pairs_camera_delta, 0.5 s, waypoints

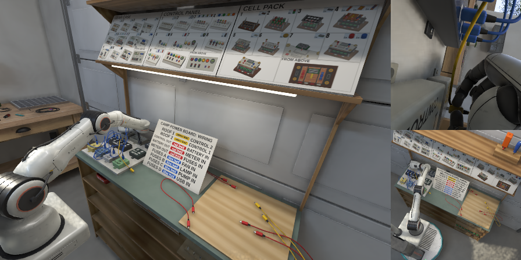R -543 -5 1410, -21 5 98, -97 -9 -21, 0, tips 22 53 154, 28 79 157, 10 64 89, -14 61 79, -31 60 72. Base. Camera 662, 6 -91 -40

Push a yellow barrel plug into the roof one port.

position x=-1 y=+13 z=+6 rotation rx=-0.9 ry=-2.4 rz=+5.7 thumb thumb_x=+6 thumb_y=+19 thumb_z=-9 index index_x=+2 index_y=-20 index_z=-12 middle middle_x=+0 middle_y=-1 middle_z=+1 ring ring_x=+0 ring_y=+0 ring_z=+0 little little_x=+0 little_y=+0 little_z=-1 | base forward=+0 left=+0 turn_left=+0.0
